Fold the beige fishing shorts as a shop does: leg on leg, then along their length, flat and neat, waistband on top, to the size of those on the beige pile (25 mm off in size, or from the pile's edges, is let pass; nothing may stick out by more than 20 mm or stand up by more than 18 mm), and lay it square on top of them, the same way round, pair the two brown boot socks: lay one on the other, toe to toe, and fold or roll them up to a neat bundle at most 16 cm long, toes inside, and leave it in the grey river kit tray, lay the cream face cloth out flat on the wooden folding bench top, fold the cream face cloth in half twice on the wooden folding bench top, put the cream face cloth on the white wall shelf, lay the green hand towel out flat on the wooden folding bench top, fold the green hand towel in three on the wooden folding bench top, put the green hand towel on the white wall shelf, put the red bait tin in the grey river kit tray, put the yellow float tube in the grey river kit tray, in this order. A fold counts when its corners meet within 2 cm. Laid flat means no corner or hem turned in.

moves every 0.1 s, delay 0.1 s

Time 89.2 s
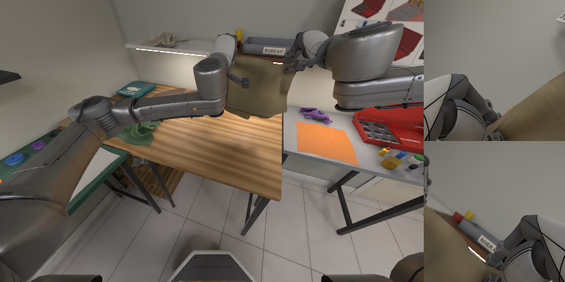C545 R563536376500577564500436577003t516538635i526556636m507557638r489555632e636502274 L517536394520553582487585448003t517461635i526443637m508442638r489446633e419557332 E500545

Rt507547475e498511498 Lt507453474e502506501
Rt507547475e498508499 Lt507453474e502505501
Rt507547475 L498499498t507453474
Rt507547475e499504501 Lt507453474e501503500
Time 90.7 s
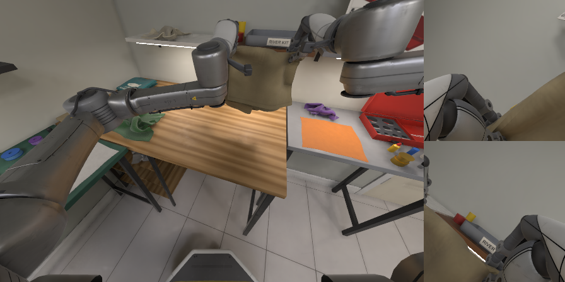C545 R562529376499576565500435576003t516538635i526556636m507557638r489555632e634501273 L517528394520553582486585449003t517461635i526443637m508441638r489446633e418553334 E500545

Rt507547475 L492501502500500499500t507453474 B520542540
Rt507547475 Lt507453474 B517536534
Rt507547475 Lt507453474 B512523522
Rt507547475 Lt507453474 B507509512
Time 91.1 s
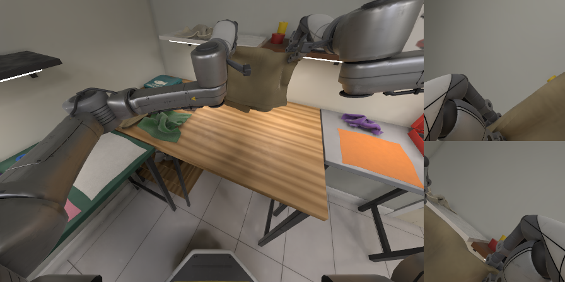C545 R562529376500577564499436577003t516538635i526556636m507557638r489555632e638500271 L517530394521553582487585448003t517461635i526443637m508441638r489446633e422553331 E500545

Rt507547475 Lt507453474 B511502515
Rt507547475 L504499500t507453474 B523502529
R497501504t507547475 Lt507453474 B534503543
Rt507547475 Lt507453474 B540505551
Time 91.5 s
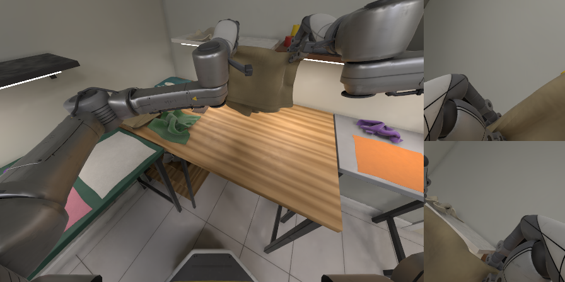C544 R563528376499576565500435576003t516538635i526556636m507557638r489555632e634501274 L517528394520553583486585449003t517461635i526443637m508441638r489446633e419553335 E500545

Rt507547475 Lt507453474 B540505550
Rt507547475 Lt507453474 B533504542
Rt507547475 Lt507453474 B522502528
Rt507547475 Lt507453474
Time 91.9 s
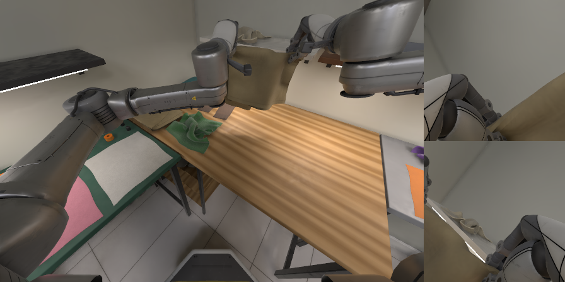C545 R563529376500577564500436577003t516538635i526556636m507557638r489555632e636500270 L517530394521553582487584448003t516462635i526443637m509441638r489446633e420553331 E500545

Rt507547475 L500497495501499500500t507453474
Rt507547475 Lt507453474
Rt507547475 Lt507453474
Rt507547475 Lt507453474
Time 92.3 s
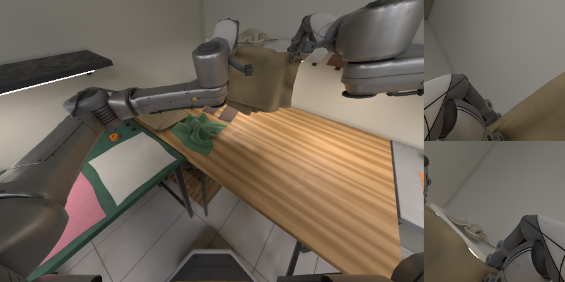C545 R563528375499576565500435576003t516538635i526556636m507557638r489555632e636501272 L517528393520553583487585449003t516462635i526443637m509441638r489446633e420553333 E500545

Rt507547475 Lt507453474
R499498498t507547475 Lt507453474
Rt507547475 Lt507453474
Rt507547475 Lt507453474
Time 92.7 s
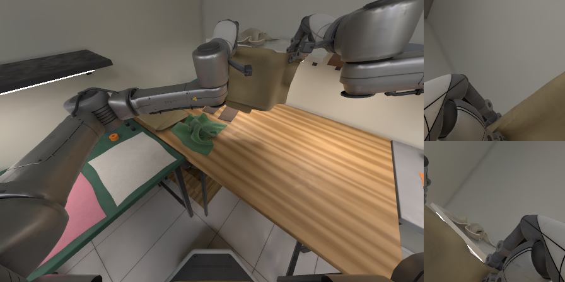C545 R563529376499577564500436577003t516538635i526556636m507557638r489555632e636501272 L517529394520553582487585449003t516462635i526443637m509441638r489446633e420553332 E500545

Rt507547475 Lt507453474
Rt507547475 Lt507453474
Rt507547475 Lt507453474
Rt507547475 Lt507453474
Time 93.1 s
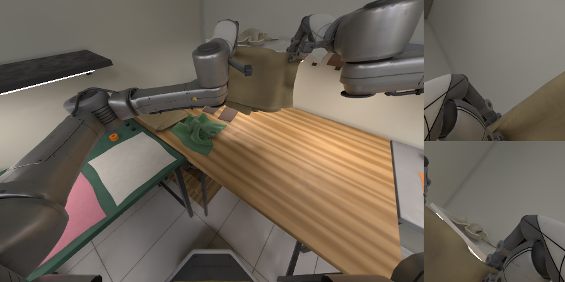C545 R563529376499577564500436577003t516538635i526556636m507557638r489555632e636501272 L517529394520553582487585449003t516462635i526443637m509441638r489446633e420553333 E500545

Rt507547475 Lt507453474 E512491
Rt507547475 Lt507453474 E534473
Rt507547475 Lt507453474 E556456
Rt507547475 Lt507453474 E560451
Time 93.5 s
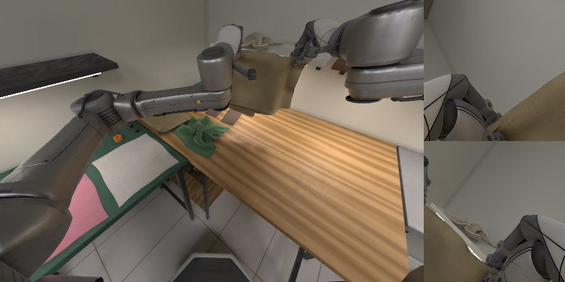C543 R569530372502577564503436576003t516538635i526556636m507557638r489555632e638501265 L524530392524553582485585449003t516462635i526443637m509441638r489446633e425554336 E502543

Rt507547475 Lt507453474 E544464
Rt507547475 Lt507453474
Rt507547475 Lt507453474
Rt507547475 Lt507453474
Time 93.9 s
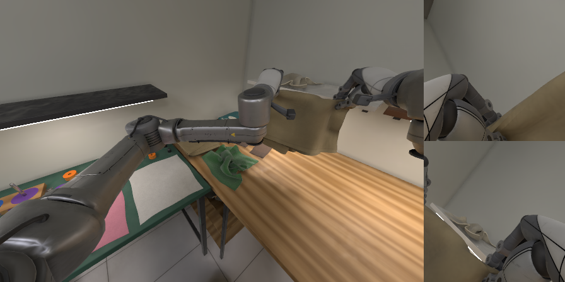C533 R597533353515577562519436574003t516538635i526556636m507557638r489555632e642505235 L557533382540553575475585454003t516462635i526443637m509441638r489446633e448557347 E514533

Rt507547475 Lt507453474
Rt507547475 Lt507453474
Rt507547475 Lt507453474
Rt507547475 Lt507453474
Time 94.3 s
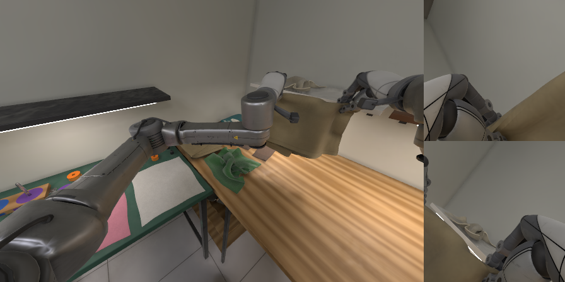C533 R598533352516577562520436574003t516538635i526556636m507557638r489555632e642505233 L559533381541553575474585454003t516462635i526443637m509441638r489446633e449558347 E515533

Rt507547475 Lt507453474
Rt507547475 Lt507453474
Rt507547475 Lt507453474
Rt507547475 Lt507453474
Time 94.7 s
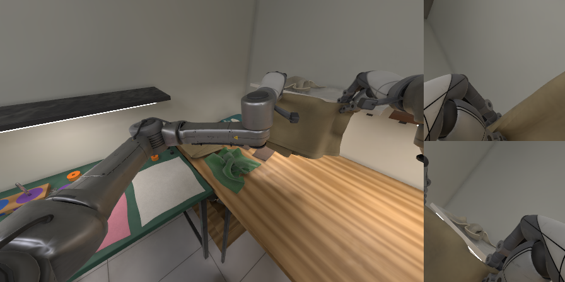C533 R598533352516577562520436574003t516538635i526556636m507557638r489555632e642505233 L559533381541553575474585454003t516462635i526443637m509441638r489446633e449558347 E515533

R497498500t507547475 L497498501t507453474
R492498504t507547475 L494499506t507453474
R486499509501500499500t507547475 L490499513501499499500t507453474
R480499515t507547475 L486499521501499498500t507453474
